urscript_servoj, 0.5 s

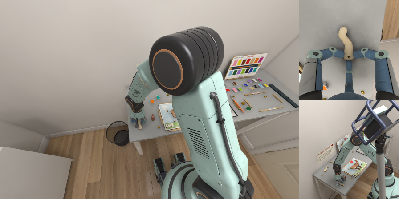R joints -28 28 118 -10 26 -13, 352 205 5, 0 0 -100, 65 76 0, 23, tips 0 -21 132, 16 10 133, -16 9 132. Torso joints 228. Base. Camera 46 195 665, 57 -12 -81, -21 -98 0
servoj([-0.4875, 0.4820, 2.0543, -0.1710, 0.4604, -0.2295])
rq_move(213)
set_thumb([0.000, -0.021, 0.132])
set_index([0.016, 0.010, 0.133])
set_middle([-0.016, 0.009, 0.132])
set_torso([0.228])
set_base([0.000, 0.000, 0.0000])

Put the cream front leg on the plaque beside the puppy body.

servoj([-0.4899, 0.4393, 2.0570, -0.1593, 0.4997, -0.2406])
rq_move(240)
set_thumb([0.000, -0.018, 0.131])
set_index([0.013, 0.007, 0.131])
set_middle([-0.014, 0.008, 0.131])
set_base([0.000, 0.000, 0.0001])
